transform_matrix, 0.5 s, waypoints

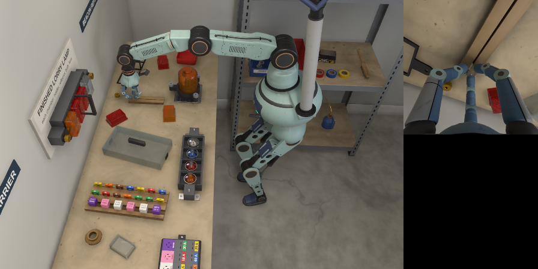R 678 -102 39, 1 -2 -100, 18 98 -1, 16, tips 0 -16 147, 13 8 147, -14 8 147. Base. Camera 506 1306 1323, -8 -65 -76, -99 12 0
matrix: -0.984 0.180 0.006 0.678 0.180 0.984 -0.016 -0.102 -0.009 -0.014 -1.000 0.039; gripper: 0.016; thumb: 0.000 -0.016 0.147; index: 0.013 0.008 0.147; middle: -0.014 0.008 0.147
base: 0.000 0.000 0.000

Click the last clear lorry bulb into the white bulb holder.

matrix: -0.978 0.210 0.005 0.672 0.210 0.978 -0.016 -0.095 -0.008 -0.014 -1.000 0.055; gripper: 0.000; thumb: 0.000 -0.003 0.140; index: -0.003 -0.001 0.136; middle: 0.001 -0.001 0.137
